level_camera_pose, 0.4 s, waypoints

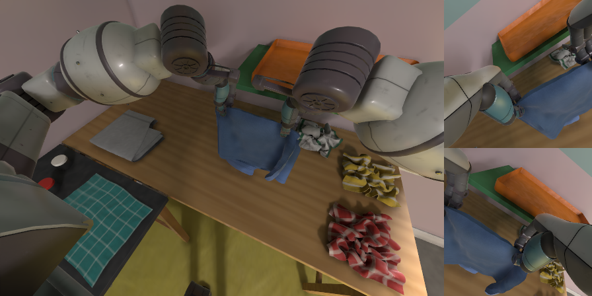R 182 339 335, 0 100 -1, 44 1 90, 0, tips 23 50 152, 31 71 154, 6 70 154. L 6 338 424, 1 100 0, -44 1 -90, 2, tips 23 -50 151, 29 -73 154, 6 -73 154. Base. Head 26 52. Camera 630, 0 78 62, 100 0 0
R546585334500600499544501590000t500500500i500500500m500500500 L501585356501600500456501410002t500500500i500500500m500500500 B500500500 E500500

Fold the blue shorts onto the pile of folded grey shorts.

R544583334499600499544501590000t502525489i498481492m501492496 L500583357501600500457500410000t502476490i500519493m500509496
